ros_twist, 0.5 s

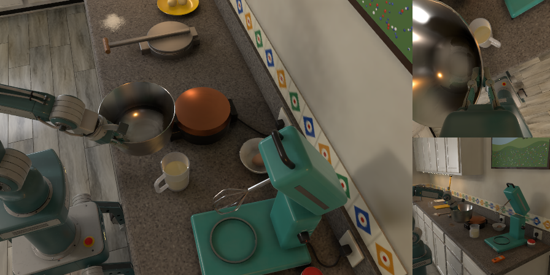R 394 -123 248, 54 -4 -84, -44 -86 -24, 3. Base. Camera 425 -765 1123, 18 55 -81, 95 -30 0

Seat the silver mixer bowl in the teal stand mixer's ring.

twist: {linear: {x: 0.000, y: -0.004, z: -0.001}, angular: {x: 0.00, y: 0.00, z: 0.00}}
gripper: {position: 0.000}
cmd_vel: {linear: {x: 0.011, y: -0.290}, angular: {z: 0.000}}
